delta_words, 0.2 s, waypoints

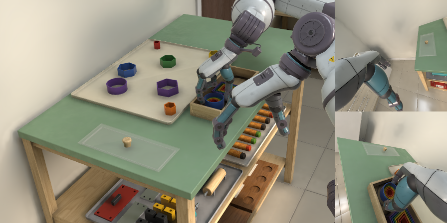R 104 783 1279, 1 100 -1, -99 1 -14, 40, tips 22 16 153, 22 97 155, 9 55 79. L 147 586 799, 0 100 0, 99 0 13, 119, tips 22 14 152, 30 -130 154, 6 -130 154. Base. Camera 843, -3 54 84, 100 6 0

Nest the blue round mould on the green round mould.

R down 11 tipaway 0 close 15t500509499i501490499m500499501 L tipaway 0 B500500500
